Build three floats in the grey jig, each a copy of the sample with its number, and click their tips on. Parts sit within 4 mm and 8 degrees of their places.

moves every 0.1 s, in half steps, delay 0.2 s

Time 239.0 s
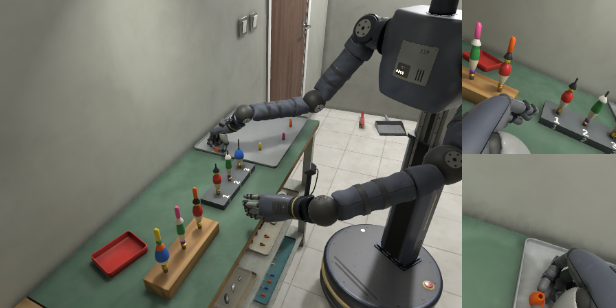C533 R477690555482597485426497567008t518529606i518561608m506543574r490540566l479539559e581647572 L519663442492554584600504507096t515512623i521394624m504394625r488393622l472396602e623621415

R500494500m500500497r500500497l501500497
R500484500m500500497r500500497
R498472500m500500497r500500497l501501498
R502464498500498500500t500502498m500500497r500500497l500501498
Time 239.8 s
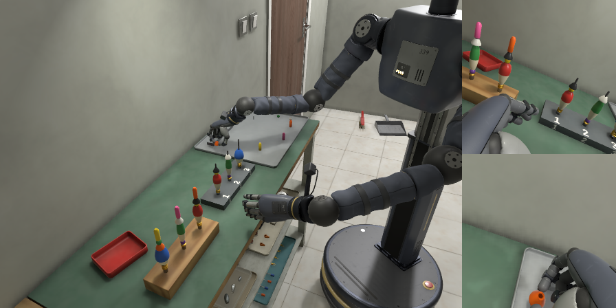C533 R479679551484597484420497559008t518530607i518562608m506544566r490541559l479540553e581647575 L519663442492554584600504507096t515512623i521394624m504394625r488393622l472396602e623621415

R527450457500464500500t500502499i501496498
R527450459500464500500
R527450459500462500500t500503499i501495498m500500499r499501499l500500499e492488526
R527450459500462498500t500503498m500501498l500501499
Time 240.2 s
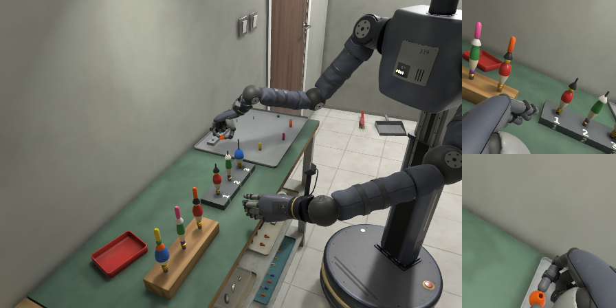C533 R485667542488597480407496535008t518530607i518562608m506544567r490541560l479540554e583646579 L519663442492554584600504507096t515512623i521394624m504394625r488393622l472396602e623621415

R525450459500464498500r500501498l500501499
R525450459500464500500l500501499
R527448457498462500500m500500499
R527450457498464498500t500502499m500499500l501500500
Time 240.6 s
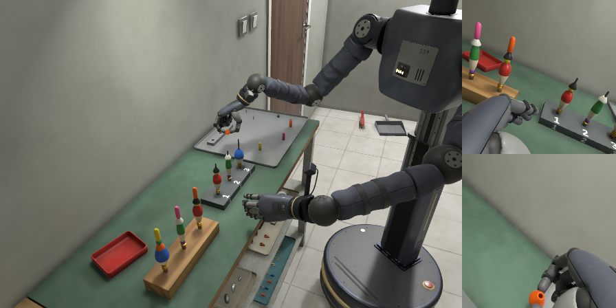C533 R492656533495598479400496508008t518530607i518562609m506545565r490542558l478541553e580643583 L519663442492554584600504507096t515512623i521394624m504394625r488393622l472396602e623621416

R528462450500466498500t500502498
R525474445500470500500m500500501
R520494452500482500500t499501498i500496498m500500501r500500501l500499501
R513510461498492500500m500500502r500499502
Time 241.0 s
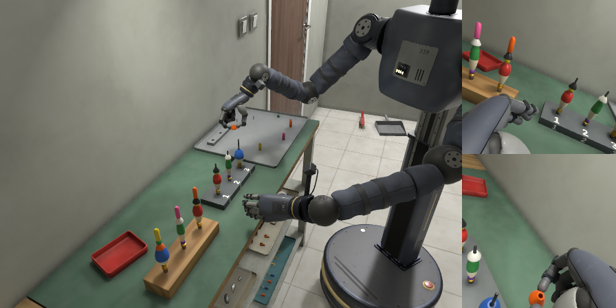C533 R498648522501598478402496482008t518530607i518562609m506544566r490542558l479541553e576641582 L519663442492554584600504507096t515512623i521394624m504394625r488393622l472396602e623621415

R506512479t499501499i501496498
Rl500500501
hold
hold
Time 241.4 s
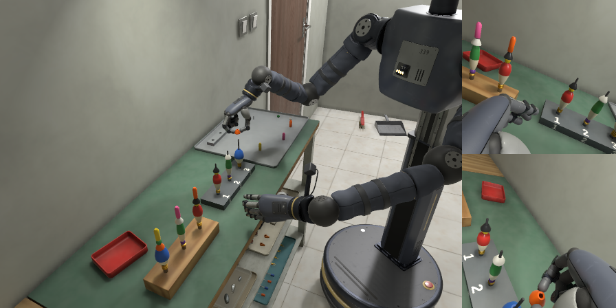C533 R499649516501597477403496478008t517530607i518562608m506544567r490541560l478540554e576642580 L519663442492554584600504507096t515512623i521394624m504394625r488393622l472396602e623621415

R501502494
R504506487
R503508485
R503510485
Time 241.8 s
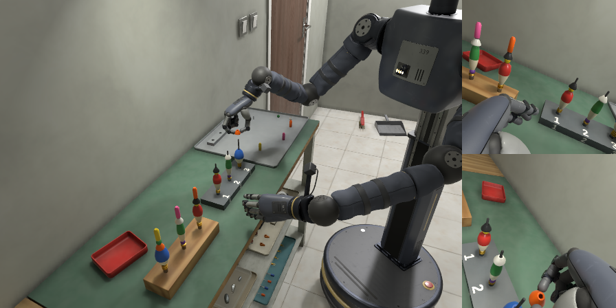C533 R500650515501597477403496478008t517530607i518562608m506544567r490541560l478540554e576642579 L519663442492554584600504507096t515512623i521394624m504394625r488393622l472396602e623621415

R502508489
R501510496
R500512500
R500512500
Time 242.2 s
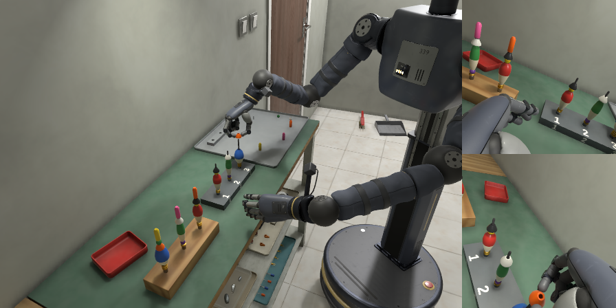C533 R500652513501597477402496478008t517530607i518562608m506544567r490541560l478540554e577643577 L519663442492554584600504507096t515512623i521394624m504394625r488393622l472396602e623621415

R500512500
R500514500
R500518500
R502522500
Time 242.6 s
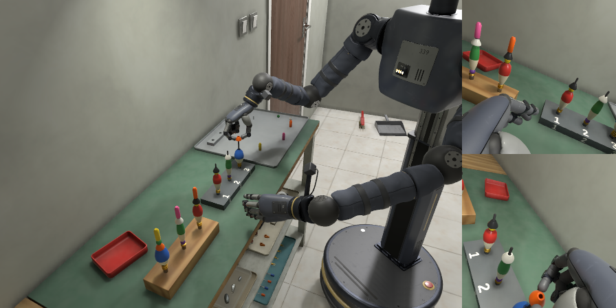C533 R500655513501597477402496478008t517530607i518562608m506544567r490541560l478540554e578644578 L519663442492554584600504507096t515512623i521394624m504394625r488393622l472396602e623621415

R502528500
R500532500
R500528500
R500520500
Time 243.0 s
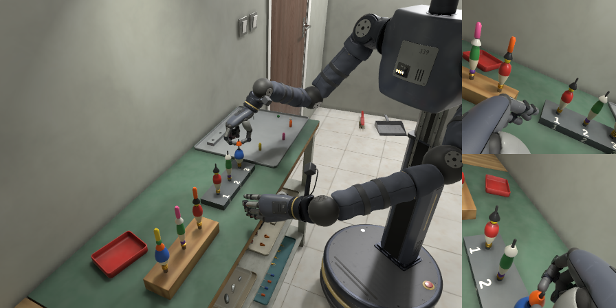C533 R500661513501597477402496478008t517530607i518562608m506544567r490541560l478540554e580645578 L519663442492554584600504507096t515512623i521394624m504394625r488393622l472396602e623621415

R500512500
hold
hold
hold
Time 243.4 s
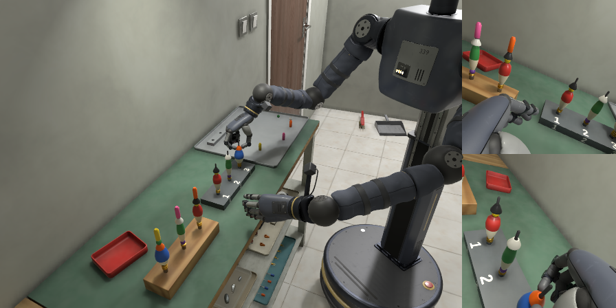C533 R500664513501597477402496478008t517530607i518562608m506544567r490541560l478540554e581646578 L519663442492554584600504507096t515512623i521394624m504394625r488393622l472396602e623621415

Rt500501499i500498499
Rt501500500i500499500
Rt500498500i500502500
Rt500496501i500503500
Rt499495500i499505500
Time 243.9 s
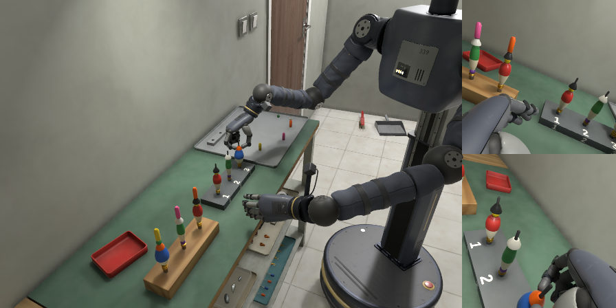C533 R500664513501597477402496478009t518529607i518562608m506544567r490541560l478540554e581646578 L519663442492554584600504507096t515512623i521394624m504394625r488393622l472396602e623621415

Ri499507500m500500503r500500502l500500502
Ri499505499m500500505r500500503
Rm500500505r500500503
Rl500500502
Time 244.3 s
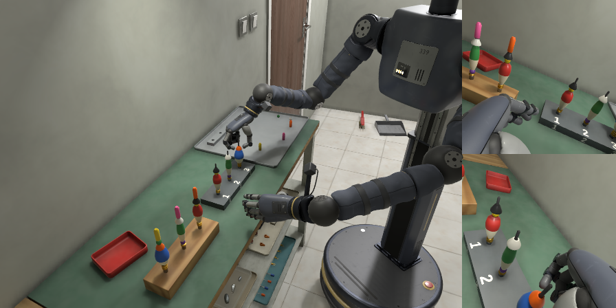C533 R500664513501597477402496478017t517524607i517569608m506544570r490541562l478540556e581646578 L519663442492554584600504507096t515512623i521394624m504394625r488393622l472396602e623621415

Rm500500502r500500502
R501488504
R501468508r500500502l501500501
R503454518500502500500r500499501
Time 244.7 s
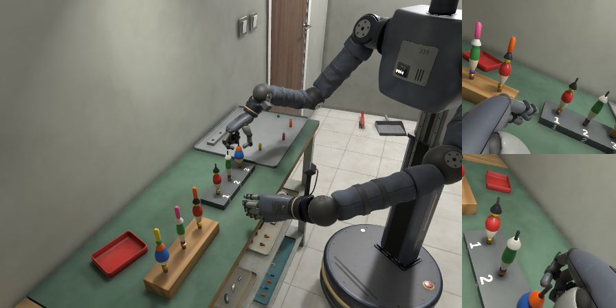C533 R500663513501597477402496478018t517524607i517570608m506544574r490541564l478540558e581646578 L519663442492554584600504507096t515512623i521394624m504394625r488393622l472396602e623621415

R510450533500504500500r500499501l500499501
R522466555500510498500l500499501
R537496579500518498500
R545514593502522500500
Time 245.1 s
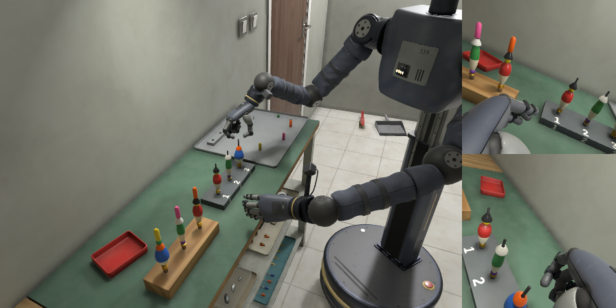C533 R503654520500597477402496482018t517524607i517570608m506544574r490540566l478539559e581644583 L519663442492554584600504507096t515512623i521394624m504394625r488393622l472396602e623621415

R548518597502522500500
R548518597500524500500
R548520595500524500500
R548520595500524500500
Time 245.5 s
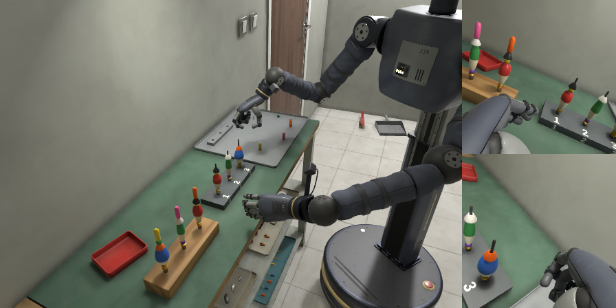C533 R513657542496597477400496500018t517524607i517570608m506544574r490540566l478539559e597647597 L519663442492554584600504507096t515512623i521394624m504394625r488393622l472396602e623621416

R548520597500524498500
R548520597502524498500
R548520597502524500500
R548520597502524500500
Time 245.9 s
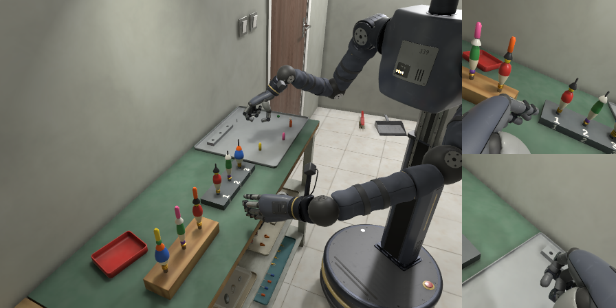C533 R523662563492597478402497518018t517524607i517570608m506544574r490540566l478539559e616646607 L519663442492554584600504507096t515512623i521394624m504394625r488393622l472396602e623621416

R546518595500524500500
R546518595500524500500
R548520595502524500500
R548520595502524500500
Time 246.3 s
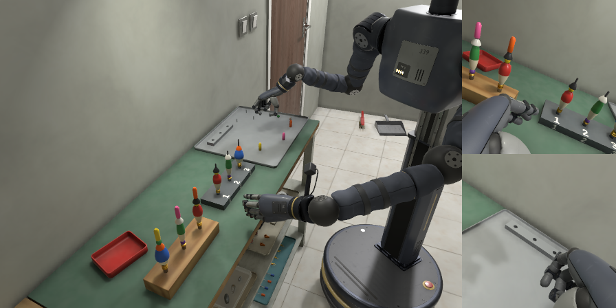C533 R534666585488597480407496536018t517524607i517570608m506544574r490540566l478539559e636644610 L519663442492554584600504507096t515512623i521394624m504394625r488393622l472396602e623621416

R548520597500524500500
R548520597500524500500e563478499
R548518595502524500500
R545524593502524500500
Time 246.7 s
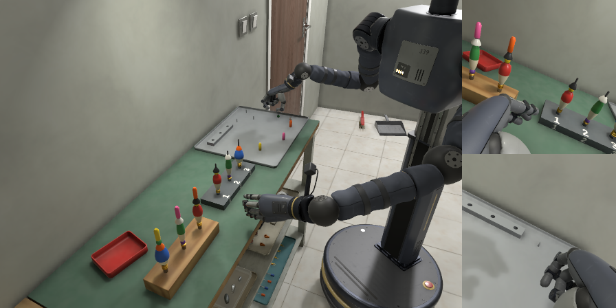C533 R544670607485597482415496553018t517524607i517570608m506544574r490540566l478539559e652640609 L519663442492554584600504507096t515512623i521394624m504394625r488393622l472396602e623621415

R542534588500522500500
R531540568500518500500
R515542536502510500500
R502534512502504500500
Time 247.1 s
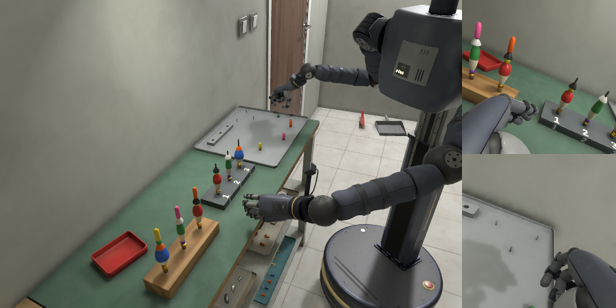C533 R553677625482597485425496566018t517524607i517570608m506544574r490540566l478539559e660638606 L519663442492554584600504507096t515512623i521394624m504394625r488393622l472396602e623621415

R498516502
hold
hold
R497512496t500504499i500496500
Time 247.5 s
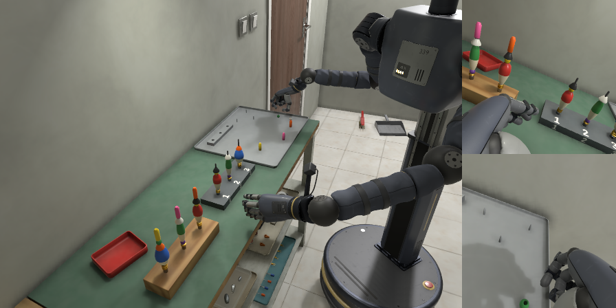C533 R553682627482597486426496567018t517524607i517570608m506544574r490540566l478539559e660639605 L519663442492554584600504507096t515512623i521394624m504394625r488393622l472396602e623621415

R493526495t500502499i500498499
R493532493t500503500i500497500
R493532493t500501500i500499500
R495526497t500502499i500497499m500500497r500500497l501500498
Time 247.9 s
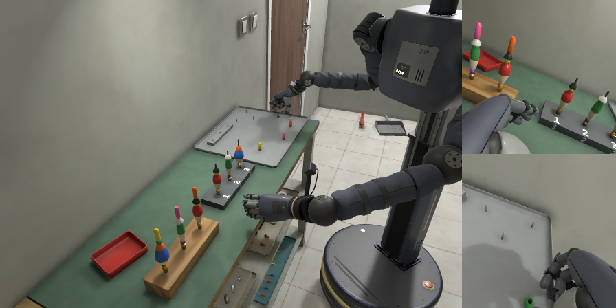C533 R552686626482597486426496567014t517527606i517567607m506544574r490540566l478539559e659641603 L519663442492554584600504507096t515512623i521394624m504394625r488393622l472396602e623621415

R500518498t500499500i500499500m500500501r499500500l501500500
R500510498t500501499i500497499m500500499r500500499l500500499
Rt501500500i500500501m500500501r500500501l500500501
Rt501503500i501498500m500500499r500500499l500500499
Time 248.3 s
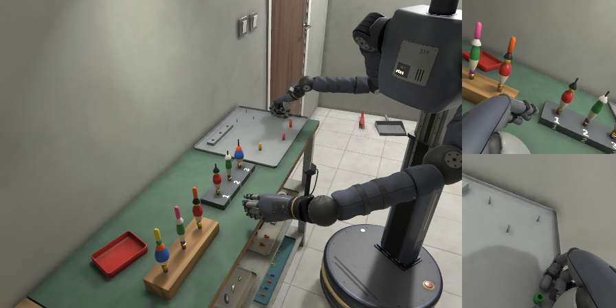C533 R552691626482597486426496567012t517528606i518565607m506544573r490540565l479539559e658642601 L519663442492554584600504507096t515512623i521394624m504394625r488393622l472396602e623621415

Rt501500501i500501501m500500501r500500501l500500501
Rt500503501i500496500
Rt500504501i500495501
Ri500495500
Rt500504500i501495500
Rt500503500i501495500
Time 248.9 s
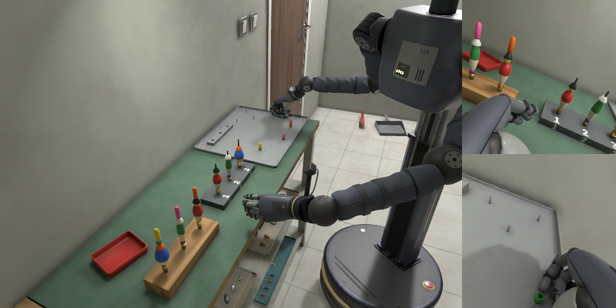C533 R552690625482597486426496567006t517531606i518561608m506543574r490540566l478539559e658642601 L519663442492554584600504507096t515512623i521394624m504394625r488393622l472396602e623621415

Rt500502500i500497500
Rt500500499i500498498
Rt500502498i500497497m500500497r500500497l501500497
R500500500
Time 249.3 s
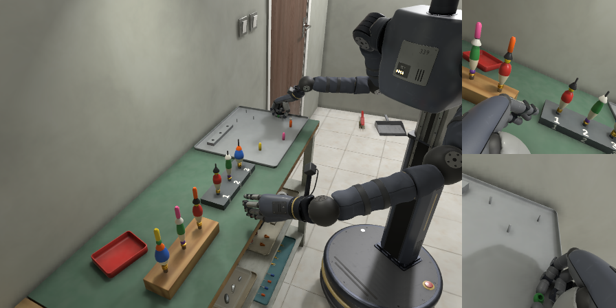C533 R552690626482597486426496567003t518532607i518558609m506543574r490540566l478539559e658642601 L519663442492554584600504507096t515512623i521394624m504394625r488393622l472396602e623621415

R500492500t500504499i501496499m500500497r500500497
R500484500t500503499m500500497r500500497l500500498
R500474500t500501499i500497499m500500497l500500498
R497466496t500501499m500500497r500501498l500501498
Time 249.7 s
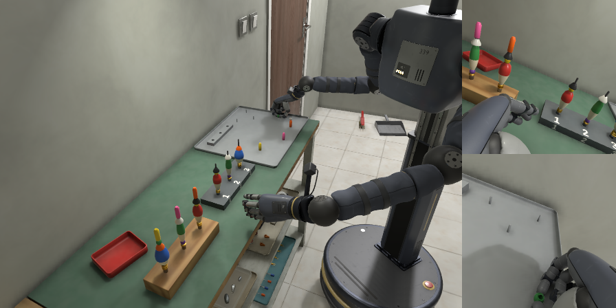C533 R552689626482597486426496567002t518533606i519557608m506544570r490540562l479539556e658642602 L519663442492554584600504507096t515512623i521394624m504394625r488393622l472396602e623621415

R485462472500492500500m500500499
R470460445500484500500
R460462424500480498500e467504518
R454464415500478498500e457506518
